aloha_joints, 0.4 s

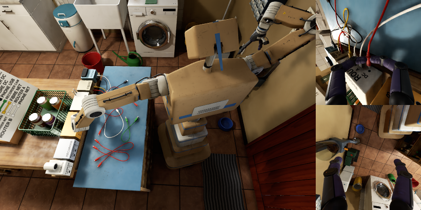R joints 10 131 7 129 -73 42 44, 227 -437 266, 0 0 -100, 0 100 0, 126, tips 0 -74 146, 0 74 147. L joints 42 104 -126 69 45 39 92, 185 695 46, 67 -16 -73, -69 23 -69, 6, tips 0 12 129, 0 -10 129. Torso joints 568. Base. Camera -453 344 1077, 47 -9 -88, -24 -97 -3
[0.739, 1.822, -2.191, 1.209, 0.781, 0.688, 1.612, 0.04, 0.000, 0.012, 0.129, 0.000, -0.010, 0.129, 0.182, 2.290, 0.115, 2.255, -1.280, 0.730, 0.776, 1.00, 0.000, -0.074, 0.146, 0.000, 0.074, 0.147, 0.568, 0.000, 0.000, 0.000]

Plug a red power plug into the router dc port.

[0.798, 1.800, -2.237, 1.143, 0.791, 0.717, 1.643, 0.00, 0.000, 0.005, 0.127, 0.000, 0.001, 0.122, 0.181, 2.290, 0.116, 2.256, -1.279, 0.729, 0.777, 1.00, 0.000, -0.074, 0.146, 0.000, 0.074, 0.147, 0.568, 0.000, 0.000, 0.000]
